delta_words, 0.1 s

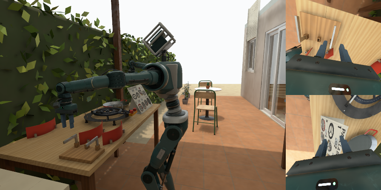R -112 165 1762, 0 100 -1, -100 0 -5, 41. L -419 303 901, 1 100 0, -95 1 31, 40. Base. Camera 471, 0 16 99, 100 3 0

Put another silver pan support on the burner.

R right 0 L right 1 down 9 away 2 B500500500
